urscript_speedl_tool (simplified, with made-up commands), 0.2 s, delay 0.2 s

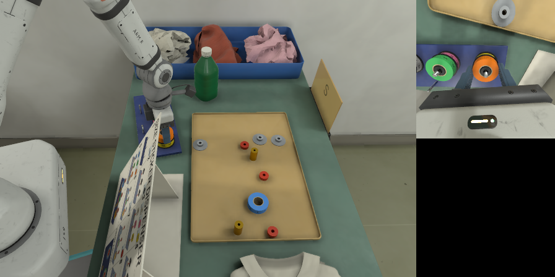R -124 668 615, 1 100 0, 33 0 -94, 52. Base. Camera 720, 1 75 66, 100 -1 0

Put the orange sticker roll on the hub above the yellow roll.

speedl(in_tool([0.000, 0.000, 0.000, 0.00, 0.00, 0.00]), a=5)
rq_move(97)
set_base([0.000, 0.000, 0.00])
